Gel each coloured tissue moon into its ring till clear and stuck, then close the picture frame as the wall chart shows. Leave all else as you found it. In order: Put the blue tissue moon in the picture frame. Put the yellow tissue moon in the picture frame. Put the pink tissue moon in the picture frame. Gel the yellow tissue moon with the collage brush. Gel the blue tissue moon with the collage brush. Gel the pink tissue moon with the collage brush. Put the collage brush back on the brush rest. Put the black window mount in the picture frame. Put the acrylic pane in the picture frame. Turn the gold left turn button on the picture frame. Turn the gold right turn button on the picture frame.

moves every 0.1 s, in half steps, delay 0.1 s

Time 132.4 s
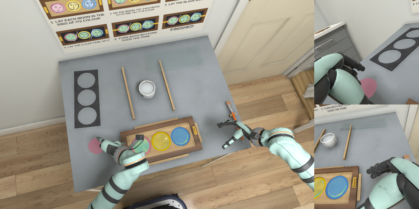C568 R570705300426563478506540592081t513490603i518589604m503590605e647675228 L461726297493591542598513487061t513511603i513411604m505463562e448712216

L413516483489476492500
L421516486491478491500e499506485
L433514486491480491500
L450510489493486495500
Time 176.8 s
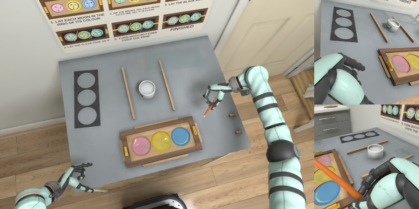C568 R560711332465569436419512557002t511519606i517533595m504534593e607675276 L451713264584554495519461410061t513511603i513411604m505463563e391669177

R501496497500500500500
hold
hold
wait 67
R486496503501506502500
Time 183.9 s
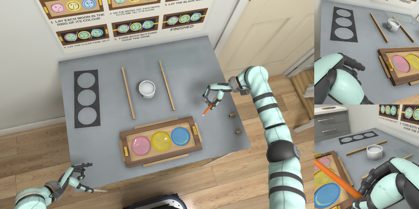C568 R560711332465569436419512558002t511519606i517533595m504534593e607675276 L451713264584554495519461410061t513511603i513411604m505463563e391669177

R467496510502512504500
R448496517505518506500
R435496521506524508500
R424496522507528510500
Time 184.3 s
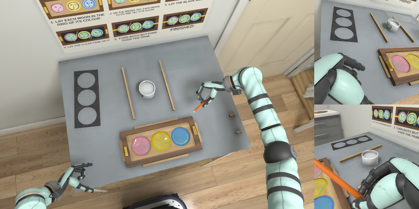C568 R549710337454569443427507568002t511519606i517533595m504534593e604678276 L451713264584554495519461410061t513511603i513411604m505463563e391669177

R419494525507530510500
R418494528507532510500
R418494528510532511500
R417494526510532511500
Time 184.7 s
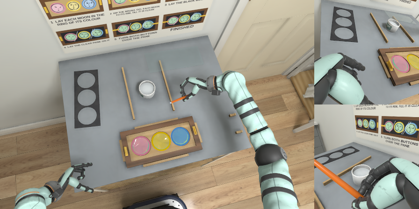C568 R530710344438567459444498583002t511519606i517533595m505534592e598684275 L451713264584554495519461410061t513511603i513411604m505463563e391669177

R415496527508532512500
R415496527508532512500
R415496527510532511500
R415496527510532511500
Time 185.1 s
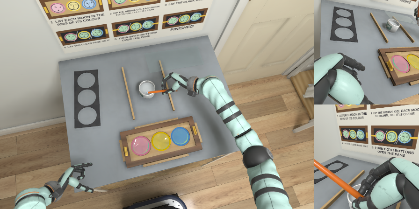C568 R513709350427564476462491592002t511519606i517533595m505534592e591687275 L451713264584554495519461410061t513511603i513411604m505463563e391669177

R416496524509532509500
R418496523507530510500
R424498522507528510500
R444512517506522508500
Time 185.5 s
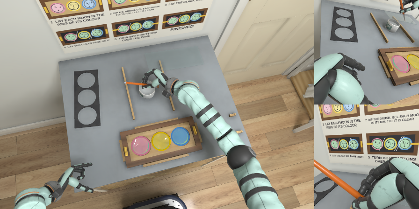C568 R492709357419559499487483598002t511519606i517533595m505534592e575688275 L451713264584554495519461410061t513511603i513411604m505463563e391669177

R464528509504516504500
R484540504
R498544501
R504538498
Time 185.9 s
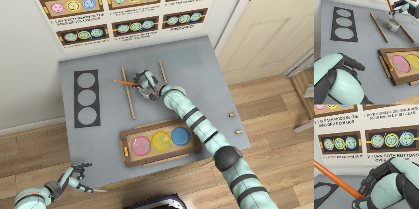C568 R487716359418557506494481598002t511519606i517533595m505534592e568688274 L451714264584554495519461410061t513511603i513411604m505463563e391669177

R504528498
R501514497
hold
hold
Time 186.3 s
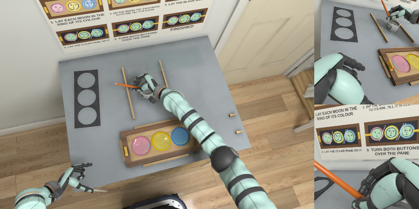C568 R487722359418557506494481598002t511519606i517533595m505534592e564687274 L451713264584554495519461410061t513511603i513411604m505463563e391669177

hold
hold
R505494497
R507494496
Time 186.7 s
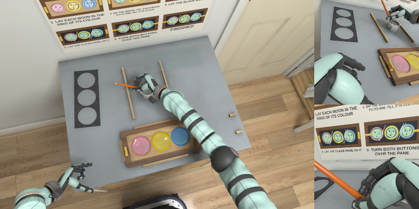C568 R487722359418557506494481598002t511519606i517533595m505534592e564687274 L451713264584554495519461410061t513511603i513411604m505463563e391669177

hold
hold
hold
hold
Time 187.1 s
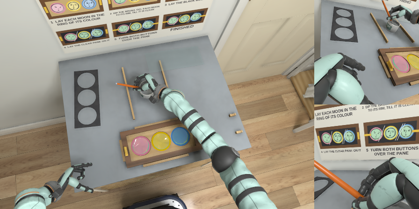C568 R487722359418557506494481598002t511519606i517533595m505534592e565688274 L451713264584554495519461410061t513511603i513411604m505463563e391669177

hold
hold
hold
hold
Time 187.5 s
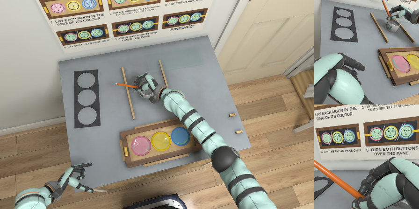C568 R487722359418557506494481598002t511519606i517533595m505534592e565688274 L451713264584554495519461410061t513511603i513411604m505463563e391669177

hold
hold
hold
hold
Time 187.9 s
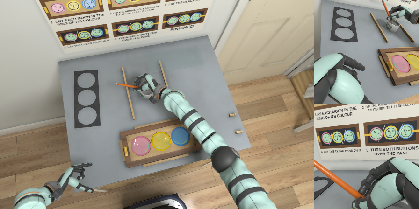C568 R487722359418557506494481598002t511519606i517533595m505534592e565688274 L451713264584554495519461410061t513511603i513411604m505463563e391669177

hold
hold
hold
hold
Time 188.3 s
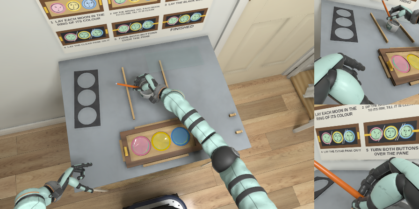C568 R487722359418557506494481598002t511519606i517533595m505534592e565688274 L451713264584554495519461410061t513511603i513411604m505463563e391669177

hold
hold
R503478496
R503458496
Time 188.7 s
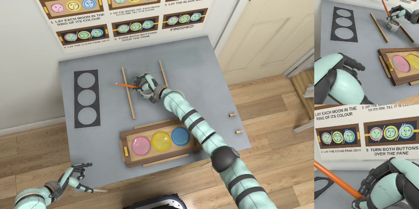C568 R487721359418557506494481598002t511519606i517533595m505534592e565688274 L451714264584554495519461410061t513511603i513411604m505463563e391669177

R502446495
R501444493498498501500
R496458479491490500500
R494474465482482500500
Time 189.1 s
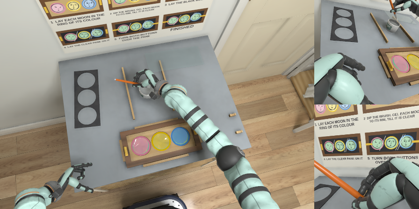C568 R487711358418557504492483598002t511519606i517533595m505534592e569688275 L451713264584554495519461410061t513511603i513411604m505463563e391669177

R493486459478478500500
R493494459478476500500
R493496459478476500500
R491498455477476498500
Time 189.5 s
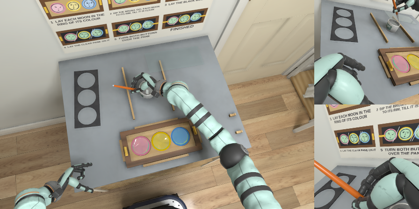C568 R485709349420556481477499597002t511519606i517533595m505534592e572686276 L451713264584554495519461410061t513511603i513411604m505463563e391669177

R489502443478476500500
R490504431482480500500
R491510419488488499500
R492514412
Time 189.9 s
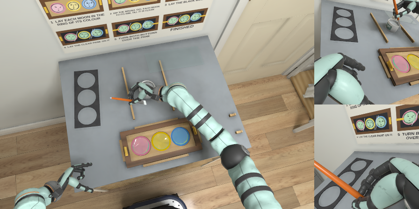C568 R482711333425553461462514592002t511519606i517533595m505534592e575689274 L451714264584554495519461410061t513511603i513411604m505463563e391669177

R493516410
R492516408498498501500
R492518408
R493518410
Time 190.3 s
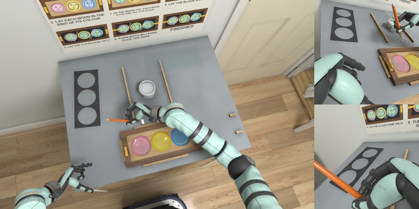C568 R480715316425553461462514591002t511519606i517533595m505534592e581696268 L451713264584554495519461410061t513511603i513411604m505463563e391669177

R494516416e511538454
R495512427e504534458
R495508445
R497506463
